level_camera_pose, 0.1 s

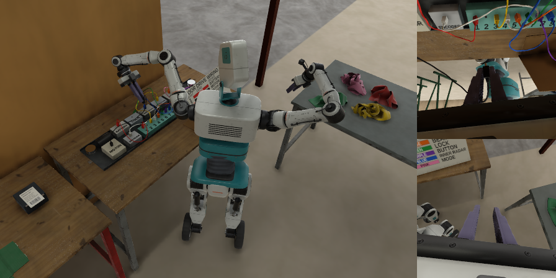R 546 1159 1551, -23 87 44, 89 1 46, 31. L -336 1248 1518, 53 72 -44, 58 7 81, 14. Base. Camera 1496, 3 72 70, 100 -5 0
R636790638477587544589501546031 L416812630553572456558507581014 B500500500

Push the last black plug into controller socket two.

L417823630557565450561507579000
